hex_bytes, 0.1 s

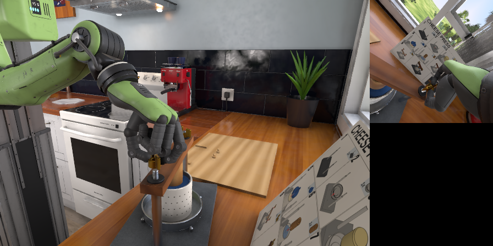R -50 172 325, -3 97 -22, 92 -6 -38, 8, tips 18 30 107, 18 61 109, 6 45 63, -10 43 56. Base. Camera 373, 0 29 96, 100 -1 0

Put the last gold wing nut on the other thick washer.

8088008177FD82982DFFF800800800800800800800800800800800800800800800
